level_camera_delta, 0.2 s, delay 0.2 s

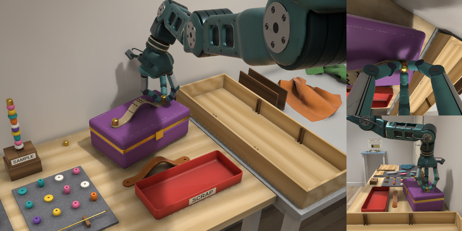R -8 636 1051, 19 97 13, 88 -23 42, 16, tips 0 -16 152, 14 8 152, -15 8 152. Base. Camera 754, 2 56 83, 100 -3 0

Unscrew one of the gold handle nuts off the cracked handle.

R501501500506417496484t500516492i481488487m519489488 B500500500
